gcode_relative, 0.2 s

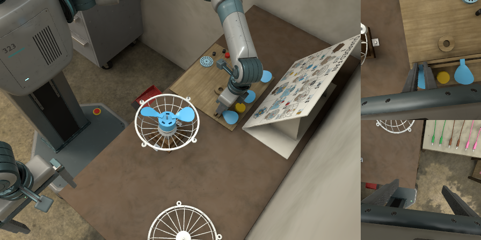R 508 -268 237, 0 0 -100, 0 -100 0, 128. L 622 341 40, -18 0 -98, -1 100 0, 15. Base. Camera 841 -210 952, -29 40 -87, 78 63 3

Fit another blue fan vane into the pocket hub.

T2 G91 G1 X0.0 Y0.0 Z0.0 A0.0 B0.1 C0.0 S8.6
